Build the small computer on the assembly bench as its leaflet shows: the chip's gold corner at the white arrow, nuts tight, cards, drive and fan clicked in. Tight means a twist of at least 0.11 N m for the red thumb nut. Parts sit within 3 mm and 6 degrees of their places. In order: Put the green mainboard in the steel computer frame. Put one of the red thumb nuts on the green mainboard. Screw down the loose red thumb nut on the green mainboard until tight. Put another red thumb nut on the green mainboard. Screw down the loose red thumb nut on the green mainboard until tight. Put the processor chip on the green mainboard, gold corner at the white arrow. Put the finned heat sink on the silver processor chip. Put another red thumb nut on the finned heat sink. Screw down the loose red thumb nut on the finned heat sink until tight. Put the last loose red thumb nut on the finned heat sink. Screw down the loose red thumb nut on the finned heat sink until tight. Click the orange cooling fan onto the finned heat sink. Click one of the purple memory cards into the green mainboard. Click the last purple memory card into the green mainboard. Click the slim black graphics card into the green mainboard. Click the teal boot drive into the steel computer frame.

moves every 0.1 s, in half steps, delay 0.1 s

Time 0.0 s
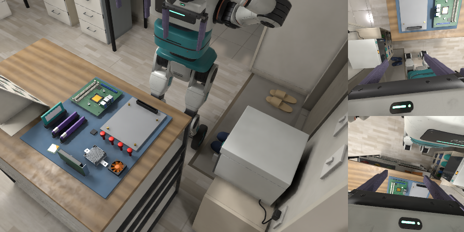C552 R466649498500600500588500452128e407613532 L516650450500600500412500548128e586608438

hold
B505500494
B516500479
B529499461
B537498450
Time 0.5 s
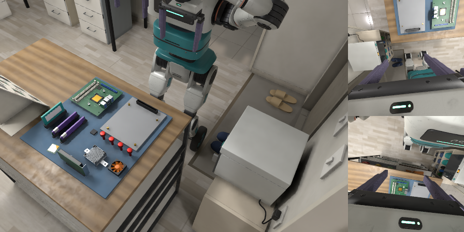C552 R463649498500600500586500448128e406613533 L511650448500600500414500552128e582608434

R495502498 L495502498 B537498450
B530499460
B516500478
R505498502 B504500497
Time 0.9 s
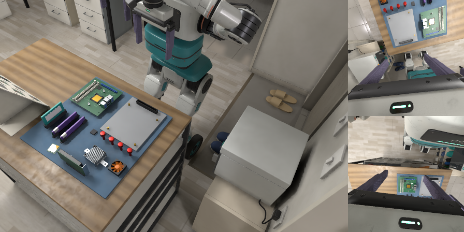C552 R449649494500600500578500438128e397613537 L490651438500600500422500562128e558608415

L505498502 B498500511
B498500520
B498500528
L501500497 B499500536
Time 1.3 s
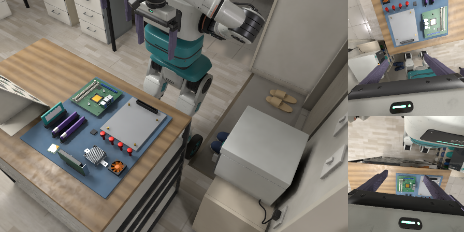C552 R450649493500600500580500439128e396613534 L492650438500600500420500561128e559608415

R502500499 B499500544
L503500501 B499500552
B499500559
B499500565
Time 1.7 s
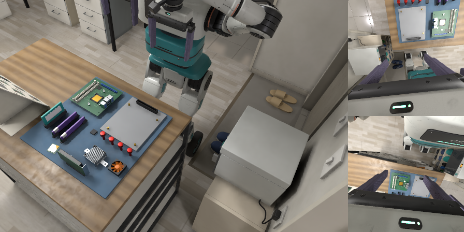C552 R457649483500600500588500453128e397613519 L507650435500600500412500547128e575608422

B498499570
B498499574
B498500577
B498500579
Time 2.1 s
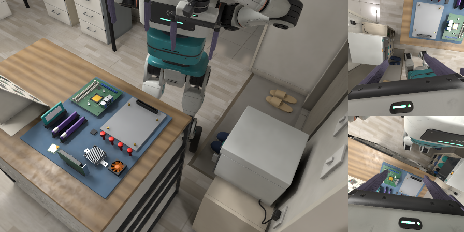C552 R468649471500600500596500473128e402613494 L528650436500600500404500527128e596608437

R502500499 L502500499 B498500580
B498500580
B498500579
B498500576
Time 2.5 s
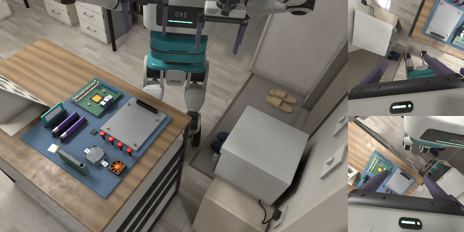C552 R482649462500600500600500494128e414613467 L548650441500600500400500506128e616608460

B498500573
B498500569
B499500564
B499500557
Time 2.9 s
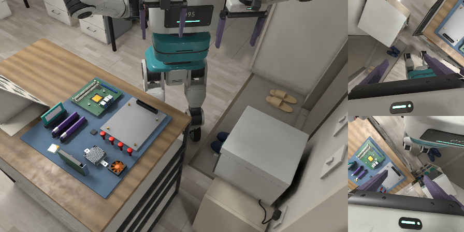C552 R500649456500600500598500519128e431613446 L569650452500600500402500481128e629608485

B499500550
B499500542
B499500534
B499500526
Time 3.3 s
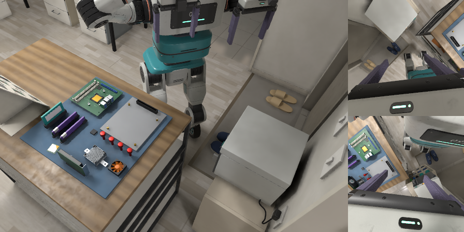C552 R511649455500600500594500533128e445613434 L580650460500600500406500467128e635608503

L497500499 B499500517
R497500499 B500500508
hold
hold
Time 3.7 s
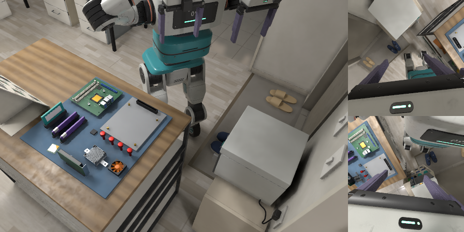C552 R514649455500600500593500538128e450613430 L582650463500600500407500462128e636608510

hold
hold
R481514494500508500460e470502507
R459528488500516500460e437504518
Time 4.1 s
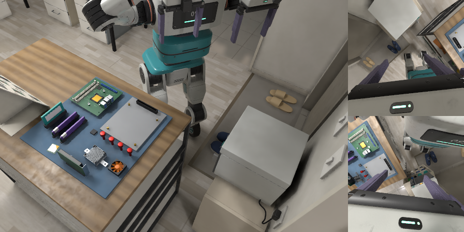C552 R514649455500600500593500537128e450613430 L582650463500600500407500463128e636608510

R437542484500522500460e412510530
R423550481500526500500e401528532
R417556477500530500500e403548531
R413560475500532500460
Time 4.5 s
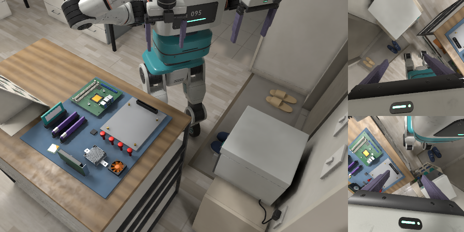C552 R501657451500600500597500522113e432616436 L582650463500600500407500463128e636608510

R411560476501532502460
R412560477501532502465
R414560476499532503500
R411560476499532503500
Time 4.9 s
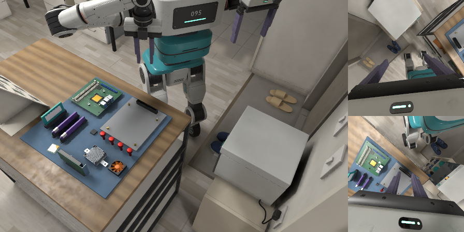C552 R482671446501600501600499498038e412632445 L582650463500600500407500463128e636608510

R411558476498532501500
R414558476498532501500
R413560475499532503500
R411560476499532503500
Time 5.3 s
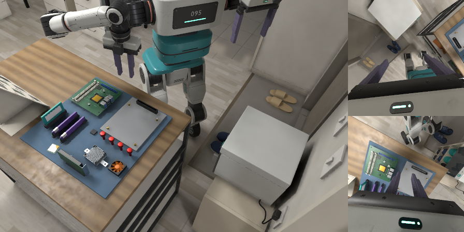C552 R460686440501600500595499470038e397647463 L582650463500600500407500463128e636608510

R411560476498532501500
R419560476498530501500
R442564482498522501500
R470566487498512501500
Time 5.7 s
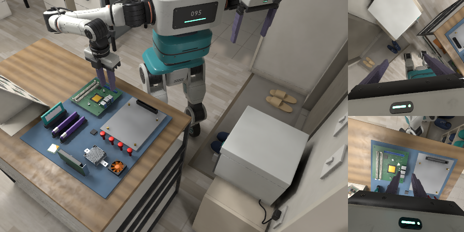C552 R442700435501600501586500449038e391654483 L582650463500600500407500463128e636608510

R489556492
R498540496
R500520500
hold
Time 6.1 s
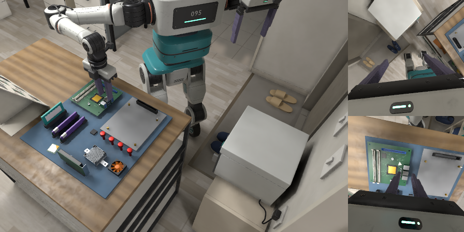C552 R439711434500600500584500446038e390655489 L582650463500600500407500462128e636608510

hold
hold
hold
R500514500
R498526501501502502500
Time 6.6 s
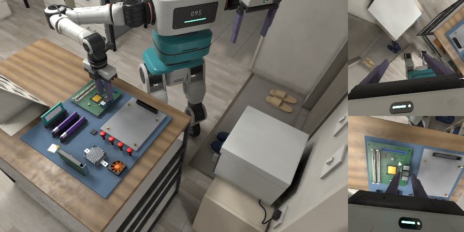C552 R439711434500600500584500446038e390655490 L582650463500600500407500463128e636608510

R499532503
R500532500
R498530501
R498524501
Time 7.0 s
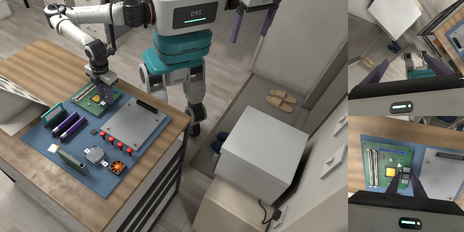C552 R439718434499600500584501446038e390654490 L582650463500600500407500463128e636608510

R500514500
hold
hold
R500500500500500500462
hold
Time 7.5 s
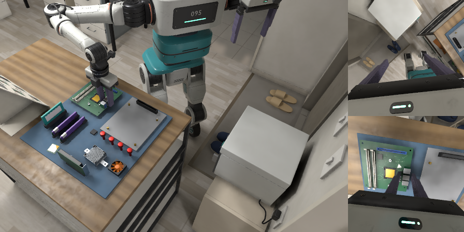C552 R439721434499600500584501446038e390653491 L582650463500600500407500463128e636608510

hold
hold
hold
hold
R500478500
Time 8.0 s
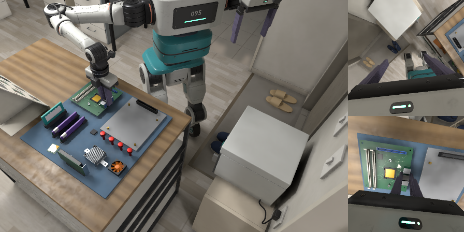C552 R439721434499600500584501446021e390653491 L582650463500600500407500462128e636608510

R503460496500504500500
R510462476500526500500e504504466
R517472456500548500500
R523482446500558500500
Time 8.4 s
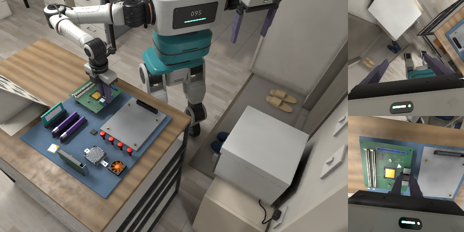C552 R440715432500600500579500438021e390654488 L582650463500600500407500462128e636608510

R525488445500560500500
R525490445500562500500
R525490445498562501500
R523492446498562501500
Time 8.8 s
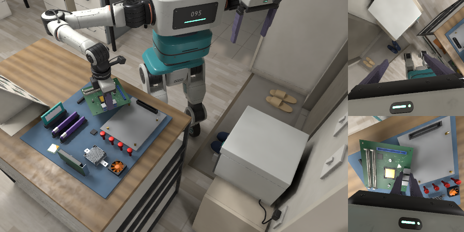C552 R445712420500600500543500410021e393651474 L582650463500600500407500463128e636608510

R523492446500562500500
R524490444500562500500
R524490444500562500500
R525492445500562500500
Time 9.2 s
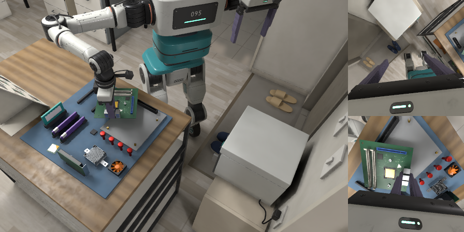C552 R450710410500600500502500400021e398649461 L582650463500600500407500463128e636608510

R524494448498560501500e529486457
R519506455498550501500e525486466
R514520467500538500500
R507528483500520500500
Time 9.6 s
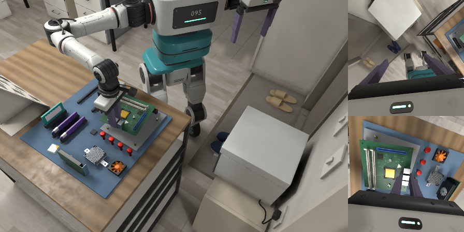C552 R456710397500600500454499411021e404647451 L582650463500600500407500462128e636608510

R503526494
R501514502
hold
hold
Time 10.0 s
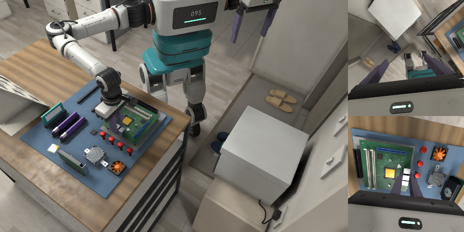C552 R457715395499600499446499416021e405647449 L582650463500600500407500462128e636608510

R500498500501500497500
hold
hold
hold
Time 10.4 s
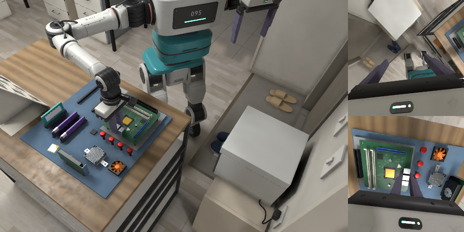C552 R457715395500600499446500416021e405647450 L582650463500600500407500463128e636608510

R501502502502500499500
R499506503504502498500
R499508503
R501508502
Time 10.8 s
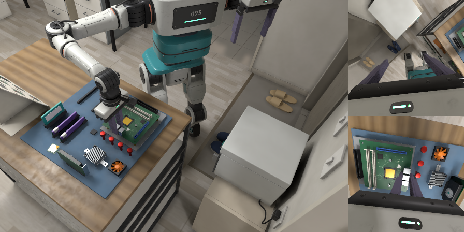C552 R456716395501600501445501416021e405647450 L582650463500600500407500463128e636608510

R501508502502500499500
R500508500
R500508500
R500508500
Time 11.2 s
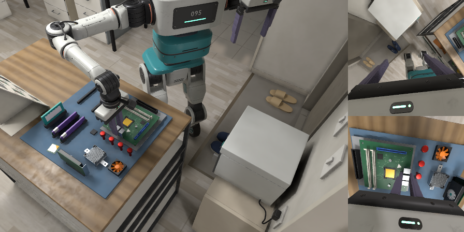C552 R456718395501600501445502416021e405648450 L582650463500600500407500463128e636608510

R501506502
hold
hold
R502500499500500500515
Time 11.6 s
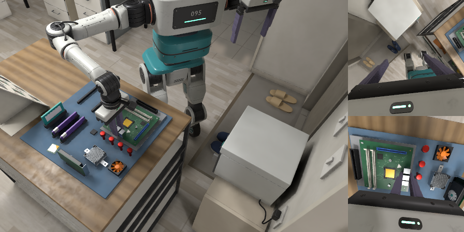C552 R456720395501600501445501416021e405648449 L582650463500600500407500463128e636608510

R502500499500500500510
hold
hold
hold
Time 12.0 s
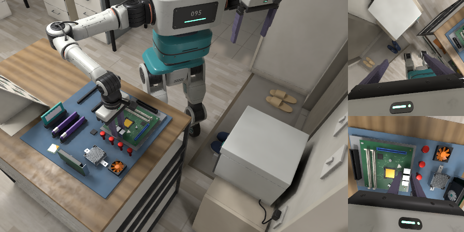C552 R457720395500600501445501416031e405648449 L582650463500600500407500463128e636608510

hold
hold
R498478501
R498458501500498500500
R496450500500488500500
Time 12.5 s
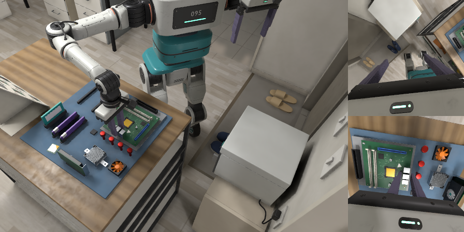C552 R456716395501600501445501416031e405648449 L582650463500600500407500462128e636608510

R489456497500474500500
R481470494500456500500
R476486493500444500500
R476494493500440500500
